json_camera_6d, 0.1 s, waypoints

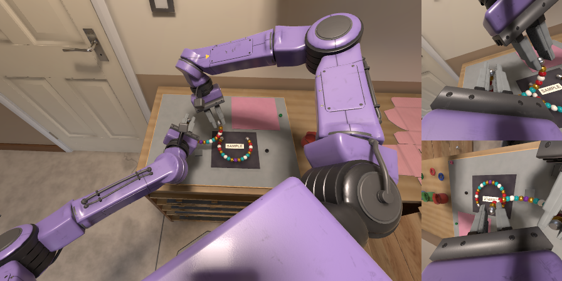R 27 -65 672, 38 71 59, -92 35 17, 21. L -75 -70 665, 16 -70 69, 88 42 22, 14. Base. Head -32 58. Camera 1504, 0 -53 -85
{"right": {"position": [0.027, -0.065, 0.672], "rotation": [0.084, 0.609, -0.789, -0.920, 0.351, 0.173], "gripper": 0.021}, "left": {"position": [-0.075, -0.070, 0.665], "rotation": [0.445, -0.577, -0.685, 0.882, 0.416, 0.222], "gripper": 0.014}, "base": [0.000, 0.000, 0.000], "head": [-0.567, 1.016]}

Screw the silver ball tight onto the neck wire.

{"right": {"position": [0.026, -0.065, 0.672], "rotation": [0.076, 0.613, -0.786, -0.920, 0.347, 0.181], "gripper": 0.000}, "left": {"position": [-0.076, -0.070, 0.665], "rotation": [0.432, -0.579, -0.692, 0.889, 0.404, 0.216], "gripper": 0.000}, "base": [0.000, 0.000, 0.000], "head": [-0.566, 1.016]}
